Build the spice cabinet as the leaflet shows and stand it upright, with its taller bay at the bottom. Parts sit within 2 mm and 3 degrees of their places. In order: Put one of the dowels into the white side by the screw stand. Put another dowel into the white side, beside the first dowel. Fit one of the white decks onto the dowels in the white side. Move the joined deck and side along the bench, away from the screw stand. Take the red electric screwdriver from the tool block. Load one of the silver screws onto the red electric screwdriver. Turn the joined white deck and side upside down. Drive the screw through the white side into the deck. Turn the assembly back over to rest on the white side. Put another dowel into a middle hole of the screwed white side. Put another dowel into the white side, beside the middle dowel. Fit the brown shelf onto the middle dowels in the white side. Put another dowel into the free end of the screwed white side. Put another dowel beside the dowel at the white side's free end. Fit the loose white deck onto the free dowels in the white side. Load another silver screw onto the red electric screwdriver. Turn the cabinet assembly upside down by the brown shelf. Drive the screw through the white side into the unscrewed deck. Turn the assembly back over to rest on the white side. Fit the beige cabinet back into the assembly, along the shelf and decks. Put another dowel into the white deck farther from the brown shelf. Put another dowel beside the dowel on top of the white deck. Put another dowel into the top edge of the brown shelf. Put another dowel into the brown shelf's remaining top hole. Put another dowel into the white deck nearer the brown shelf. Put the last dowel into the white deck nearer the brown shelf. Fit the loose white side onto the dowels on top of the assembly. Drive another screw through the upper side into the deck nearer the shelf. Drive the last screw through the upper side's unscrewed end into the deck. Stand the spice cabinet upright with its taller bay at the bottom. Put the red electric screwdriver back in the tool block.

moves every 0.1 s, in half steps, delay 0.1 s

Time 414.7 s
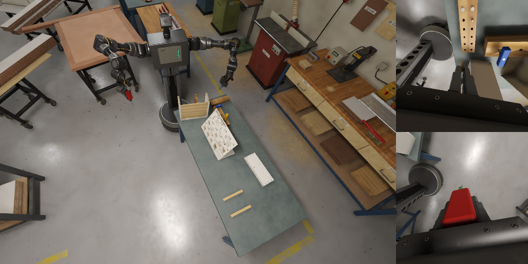C561 R364767477500600499453499412042e331691530 L564827564466594494515499401006e594744627

L413416452502480501500
L401432445502478501500
L392454438499476502500
L387472435499474502500e482472406
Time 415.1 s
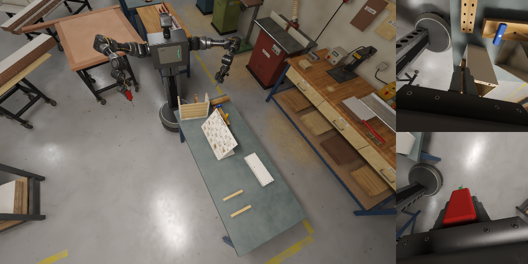C561 R364767477500600499453499412042e331691530 L547811555468594490529500404006e593738615

L387488435499472502500e474474396
L385496434499472502500e464478385
L383498434499472502500e454482378
L385500436500472500500e441484372
